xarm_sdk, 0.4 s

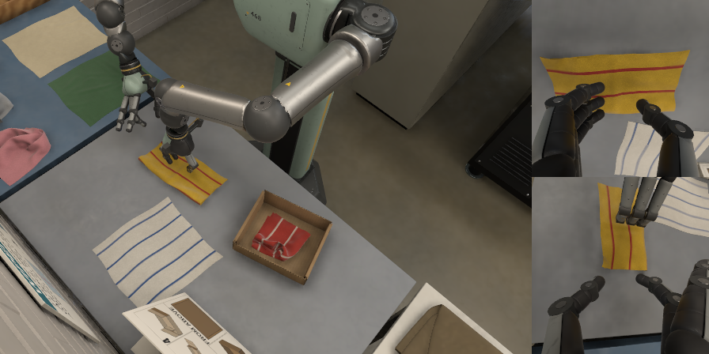R 414 -231 108, 21 54 -81, 96 3 26, 45, tips 0 -32 145, 23 101 130, 0 30 146, -23 103 129. L 451 -64 69, 1 1 -100, 7 100 1, 46, tips 0 33 145, 23 -31 146, 0 -31 147, -23 -31 147. Base. Camera 903 499 1202, -44 -26 -86, -62 78 8
right.set_servo_cartesian([413.6, -231.5, 107.7, 162.0, -31.1, 101.4])
right.set_gripper_position(302)
right.move_thumb(0.0, -32.0, 145.1)
right.move_index(23.0, 101.3, 130.4)
right.move_middle(0.0, 30.4, 146.5)
right.move_ring(-23.0, 102.9, 128.8)
left.set_servo_cartesian([451.1, -63.6, 68.7, 179.5, 0.3, 176.1])
left.set_gripper_position(309)
left.move_thumb(0.0, 32.8, 144.9)
left.move_index(23.0, -30.8, 146.4)
left.move_middle(0.0, -30.8, 146.6)
left.move_ring(-23.0, -30.8, 146.7)
base.move(0.0, 0.0, 0.0)

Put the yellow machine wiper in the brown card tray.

right.set_servo_cartesian([413.5, -231.3, 107.5, 162.0, -31.1, 101.4])
right.move_thumb(0.0, -32.6, 145.1)
right.move_index(23.0, 103.1, 129.4)
right.move_middle(0.0, 30.3, 146.5)
right.move_ring(-23.0, 103.0, 128.7)
left.set_servo_cartesian([453.3, -74.1, 55.7, 179.7, 0.4, 183.1])
left.set_gripper_position(310)
left.move_thumb(0.0, 33.3, 144.9)
left.move_index(23.0, -31.4, 146.6)
left.move_middle(0.0, -31.4, 146.7)
left.move_ring(-23.0, -31.2, 146.8)
